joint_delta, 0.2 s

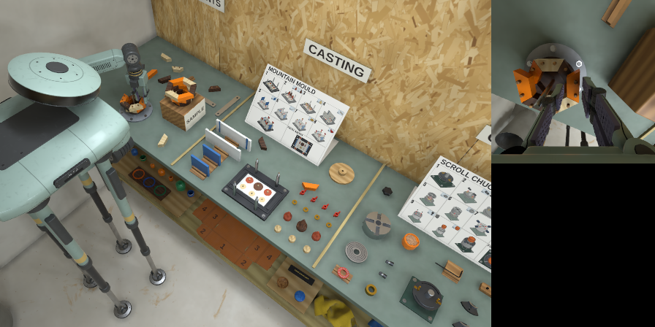R joints -100 107 68 126 63 96 -60, 520 187 94, 0 0 -100, 50 -87 0, 31. Torso joints 606. Base. Camera -208 -934 1318, 49 33 -81, 62 -78 5

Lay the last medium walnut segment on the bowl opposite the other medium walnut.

R506532451454452538514500
